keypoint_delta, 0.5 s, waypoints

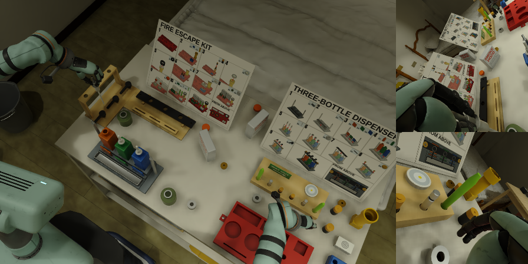R 338 1137 223, 0 100 0, 100 0 -5, 53, tips 12 7 104, 20 73 106, 5 72 105. L -343 889 636, 1 100 3, -99 1 -11, 4, tips 13 -30 105, 21 -47 105, 6 -47 106. Base. Camera 1192, 0 89 45, 100 0 0

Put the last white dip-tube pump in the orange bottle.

R500500500495500500504500500t500500500i500500500m500500500 L507513399509500504499500487t501487496i498507497m499507497 B500500500
